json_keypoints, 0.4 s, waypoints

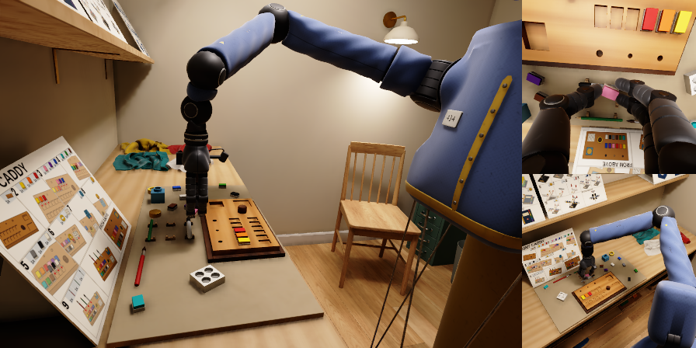R 795 -129 893, 0 0 -100, -15 99 0, 21, tips 0 -23 176, 15 19 177, -15 23 178. Base. Camera 740 645 1237, -15 -94 -30, -99 13 8
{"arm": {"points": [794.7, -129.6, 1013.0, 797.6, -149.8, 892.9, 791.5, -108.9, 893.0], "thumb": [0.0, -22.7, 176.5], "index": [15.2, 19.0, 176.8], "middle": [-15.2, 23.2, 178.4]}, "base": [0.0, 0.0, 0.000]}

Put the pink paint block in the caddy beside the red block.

{"arm": {"points": [765.8, -126.3, 1013.2, 772.0, -137.8, 893.1, 755.1, -116.4, 893.3], "thumb": [0.0, -20.2, 175.5], "index": [15.2, 20.0, 176.8], "middle": [-15.2, 18.2, 176.4]}}
